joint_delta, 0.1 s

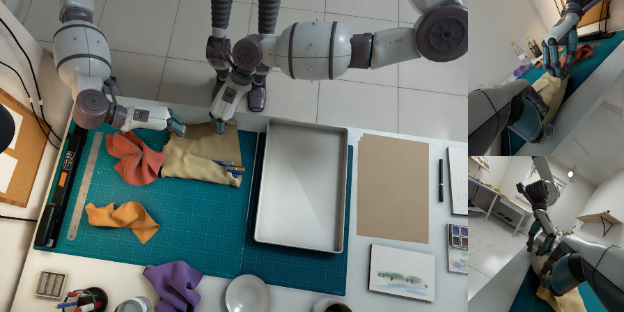R joints 33 37 -28 91 100 -73 -77, 565 -144 48, -5 41 -91, 0 91 41, 0, tips 22 51 151, 30 70 154, 6 69 153. L joints 77 37 -109 120 8 -67 91, 507 -9 26, 6 -4 -100, -95 31 -7, 12, tips 21 -42 153, 29 -74 155, 6 -75 155. Torso joints 529. Base. Camera 924 78 1038, -29 -3 -96, -14 99 1

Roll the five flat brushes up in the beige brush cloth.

Rt500506498i499494498m500499499 L496508502504497495504501t500501500i500500500m500500500 B500500500
